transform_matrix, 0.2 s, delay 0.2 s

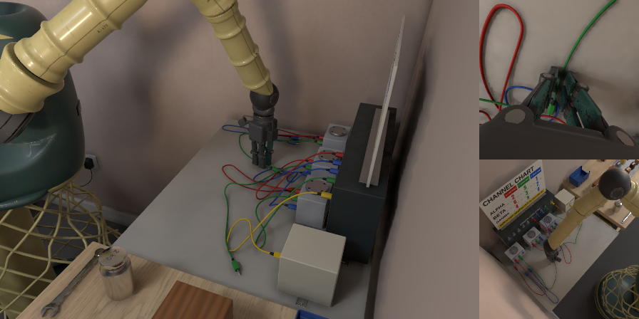R 739 -125 19, 0 0 -100, 85 53 0, 16. Base. Camera 401 -1113 709, 21 81 -55, 97 -26 0
matrix: -0.525 0.851 -0.002 0.739 0.851 0.525 -0.001 -0.125 0.000 -0.002 -1.000 0.019; gripper: 0.016
base: 0.000 0.000 0.000

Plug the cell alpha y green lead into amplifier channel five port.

matrix: -0.525 0.851 0.000 0.739 0.851 0.525 -0.001 -0.125 -0.001 0.000 -1.000 0.018; gripper: 0.000
